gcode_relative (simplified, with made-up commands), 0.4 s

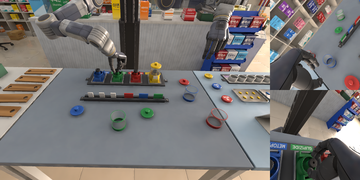R 355 -60 76, 0 0 -100, -85 52 0, 31, tips 15 24 124, 24 70 125, 7 70 125, -10 40 66, -21 39 59. L 425 373 202, 0 0 -100, -93 36 0, 29, tips 15 -25 125, 23 -69 126, 6 -69 125, -10 -40 66, -21 -39 60. Base. Camera 982 36 445, -77 1 -64, 0 100 2

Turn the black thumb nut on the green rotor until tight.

T1 G91 G1 X0.2 Y0.4 Z-0.6 A0.1 B-0.1 C15.2 S22.7
T1 M100 (thumb) -0.3 2.5 0.3
T1 M100 (index) 0.0 -4.3 0.5
T1 M100 (middle) 0.1 -5.8 0.3
T1 M100 (ring) 0.1 -0.7 1.4
T1 M100 (little) -0.6 -0.1 1.5
T2 G91 G1 X-0.1 Y0.4 Z-0.1
